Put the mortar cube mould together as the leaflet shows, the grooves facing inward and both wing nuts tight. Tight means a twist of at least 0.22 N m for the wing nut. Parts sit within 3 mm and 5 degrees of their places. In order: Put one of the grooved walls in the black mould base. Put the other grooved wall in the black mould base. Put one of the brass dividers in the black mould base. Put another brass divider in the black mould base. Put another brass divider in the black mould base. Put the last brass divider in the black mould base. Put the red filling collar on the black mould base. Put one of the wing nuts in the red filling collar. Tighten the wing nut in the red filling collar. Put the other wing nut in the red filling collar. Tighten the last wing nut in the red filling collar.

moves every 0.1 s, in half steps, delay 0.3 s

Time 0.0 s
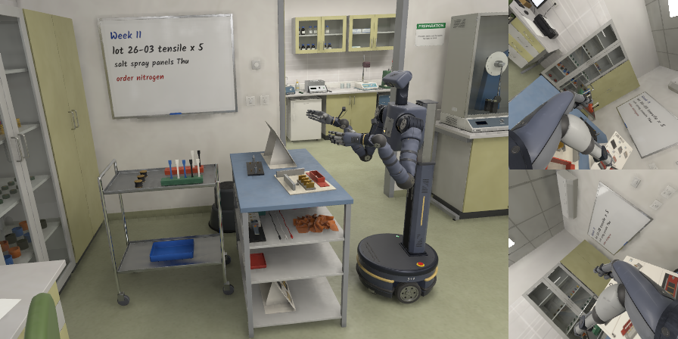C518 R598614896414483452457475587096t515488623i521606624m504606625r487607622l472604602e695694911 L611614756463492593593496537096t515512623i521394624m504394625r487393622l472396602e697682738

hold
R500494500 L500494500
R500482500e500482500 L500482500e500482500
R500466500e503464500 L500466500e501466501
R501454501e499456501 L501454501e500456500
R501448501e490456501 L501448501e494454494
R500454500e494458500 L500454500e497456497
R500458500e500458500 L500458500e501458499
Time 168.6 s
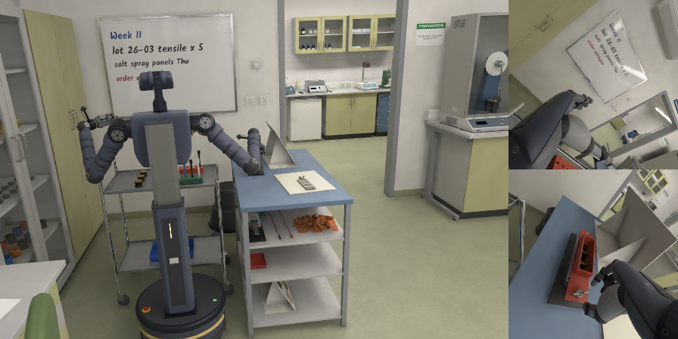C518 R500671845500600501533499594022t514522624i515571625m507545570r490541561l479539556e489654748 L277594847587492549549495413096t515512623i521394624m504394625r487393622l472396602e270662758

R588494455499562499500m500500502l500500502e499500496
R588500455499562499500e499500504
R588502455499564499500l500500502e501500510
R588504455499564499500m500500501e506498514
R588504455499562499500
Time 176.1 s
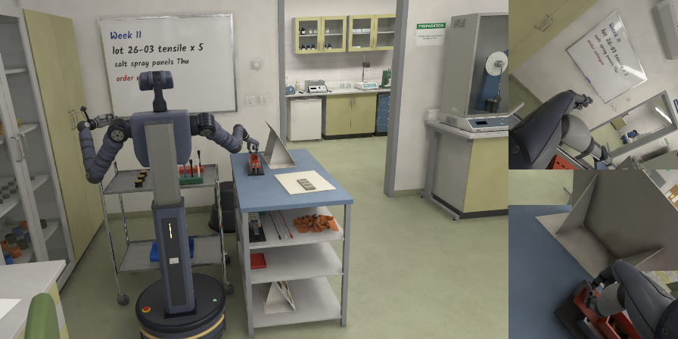C518 R493682907502600499594498534005t515532624i516560625m507545562r490543556l478541551e464644819 L277594847587492549549496413096t515512623i521394624m504394625r487393622l472396602e270662758

Rt501505499i501496499
Rt500499500i500500501
Rt500498500i500502500
Rt500497500i499502500
Rt500496500i499503499
Rt500493500i499508500m500500502r500499502l500499501
Rt500487500i500515500m500497504r500497503l501497503
Ri500513500m500499505r500498506l500498505
R501500499m500498508r500499504l500499503
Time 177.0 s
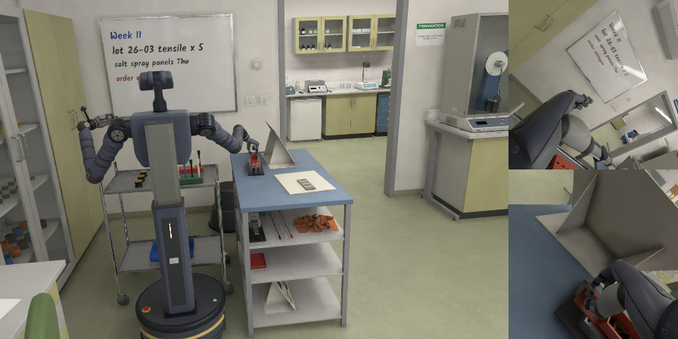C518 R493682908502600499594498534011t515528624i515563626m507545562r490543556l478541551e464644818 L277594847587492549549495413096t515512623i521394624m504394625r487393622l472396602e270662758

Rm499500506r500500503l500500502
Rm499500506r500500502l500501503
Rr500500502
R503500494r500500502
R510502482501500501500r500500502l501500501e523508480
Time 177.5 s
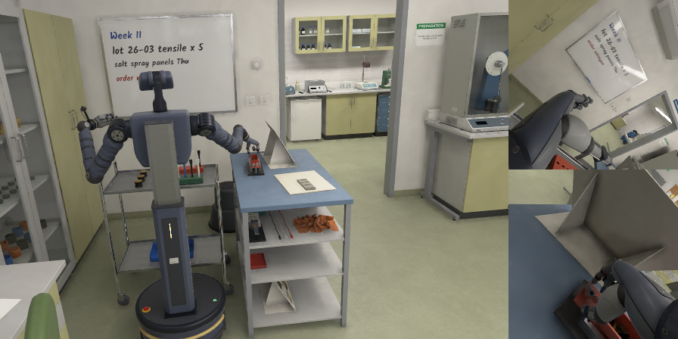C518 R493683907502600499594498534029t515516624i515577626m506543571r490541562l478539556e464644818 L277594847587492549549496413096t515512623i521394624m504394625r487393622l472396602e270662758

R521500473501500504500r500500502e530510473
R535498473r500500502l501500501
R542496486l500499501
R545496506
R528496517
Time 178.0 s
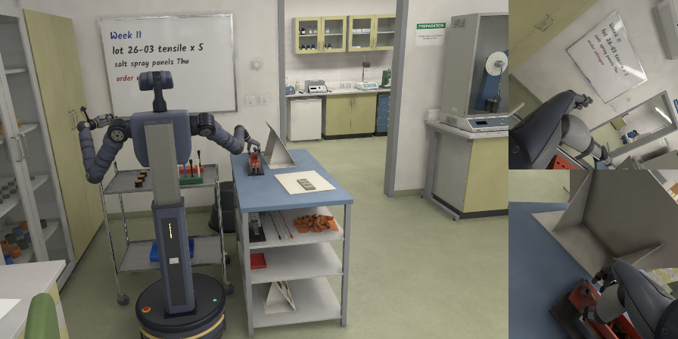C518 R496682903500600500594500534030t515516624i515578626m506543574r490540565l479540559e469646814 L277594847587492549549496413096t515512623i521394624m504394625r487393622l472396602e270662758

R503498517
R477500511501498499500
R465500504501494499500
R462500510500490500500
R466500525500490500500t501498500
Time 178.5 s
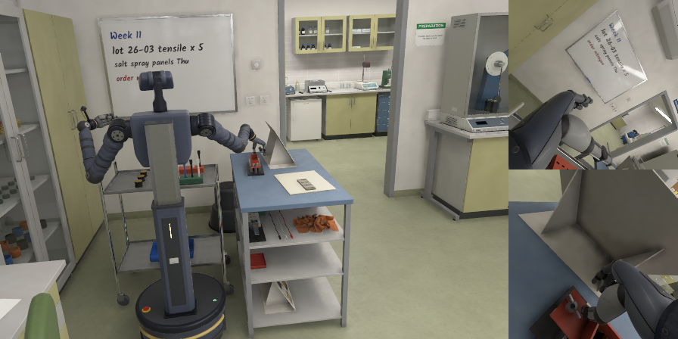C518 R503682905500600500594500534030t515516624i515578626m506543574r490540566l478539560e469643816 L277594847587492549549495413096t515512623i521394624m504394625r487393622l472396602e270662758

R479500538500492500500
R497500545500492500500t503497501
R518500538500490500500
R532500524500490500500t505501500
R541500504500492500500t505504500
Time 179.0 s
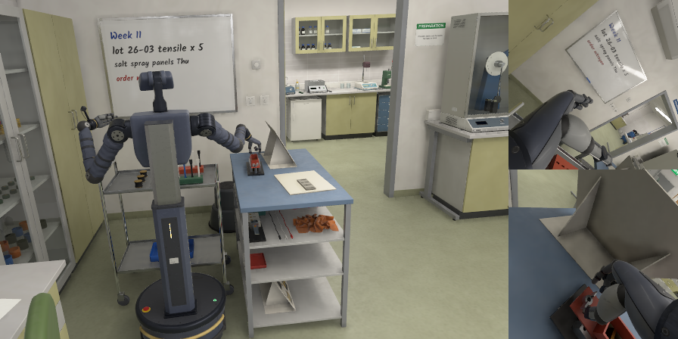C518 R495682911500600500591500542030t512515624i515578626m506543574r490540566l478539560e464640821 L277594847587492549549496413096t515512623i521394624m504394625r487393622l472396602e270662758

R540500486503492500500t503506500
R528500469501492499500t501508500
R512502458499490499500t496508499
R492502458500490500500t493505499
R473504465500490500500t491500499 L501498499
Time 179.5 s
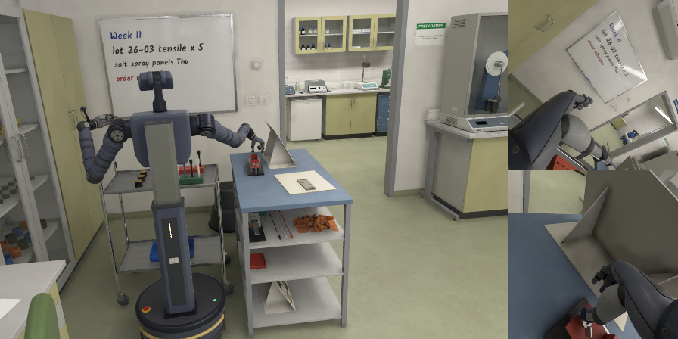C518 R503682914500600500587500550033t522513625i515578626m506543574r490540566l478539560e468638820 L276595847587492549549495413096t515512623i521394624m504394625r487393622l472396602e270662758

R460504483499490501500t490494500 L500498497
R456504507497490500500t493492501
R462502527499490499500t496491501
R479502541500490500500t500492501
R500502542501490501500t503494501
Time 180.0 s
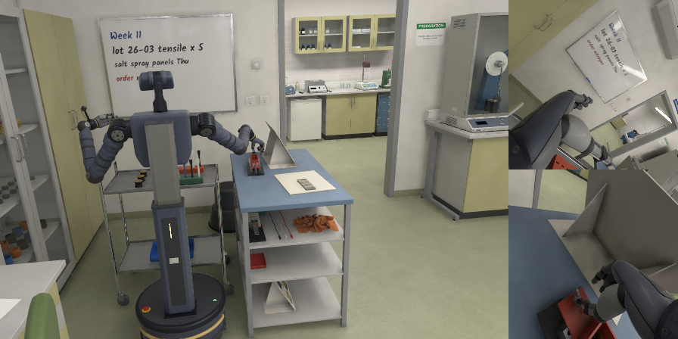C518 R498682907500600500582500557023t513523623i515578626m506543574r490540566l478539560e470645813 L277594847587492549549496413096t515512623i521394624m504394625r487393622l472396602e270662759

R517500537501492501500t506498501 L500500500
R532500521500492500500t508502501
R541500504501492499500t507507500
R541500485501492499500t504510500
R531500466500492500500t499512499
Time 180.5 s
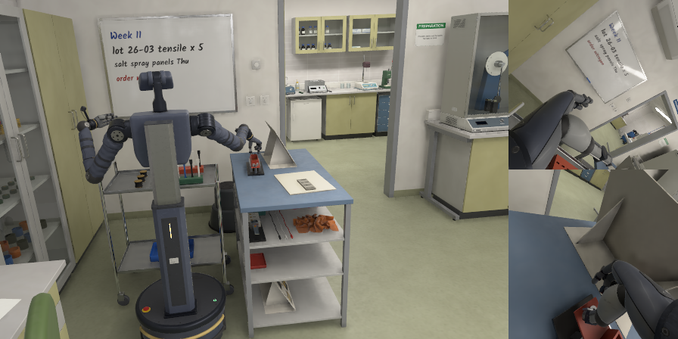C518 R496682916500600500576501565039t511507625i515578626m506543574r490540566l478539560e467638821 L277594847587492549549496413096t515512623i521394624m504394625r487393622l472396602e270662758

R513502456499490499500t493511499
R497504452499490499500e536528448 L504498499
R479504462499490499500t487498500
R463506480497490500500t487490501
R453506507499488501500t491488501 L497500497
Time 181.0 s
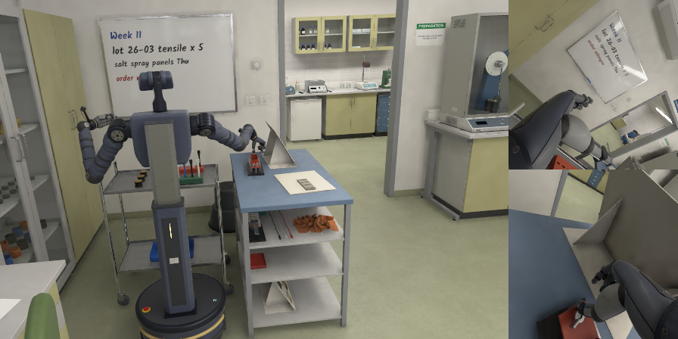C518 R501682912500600501571499571020t525526623i515578626m506543574r490540566l478539560e474642813 L276595847587492549549495413096t515512623i521394624m504394625r487393622l472396602e270662758

R459504530500488500500t495488501
R480502540500490500500t500490501
R500500542500492500500t504494501
R517498537500492500500t507499501 L500500500
R534498523501490499500t509506501 L500500500
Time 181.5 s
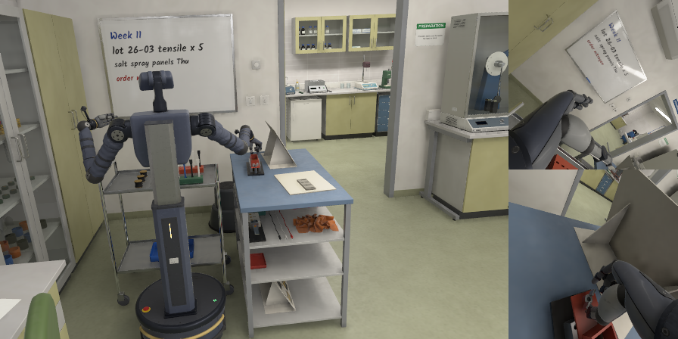C518 R493683912501600500564500577030t506515623i515578626m506543574r490540566l478539560e471643814 L277594847587492549549496413096t515512623i521394624m504394625r487393622l472396602e270662758

R542500503501490499500t507511501
R544500482500492500500t502514501
R533502465500492500500t496514500 L506498500
R516504453500490497500t493511500
R500504452499490499500t489504500 L507496499
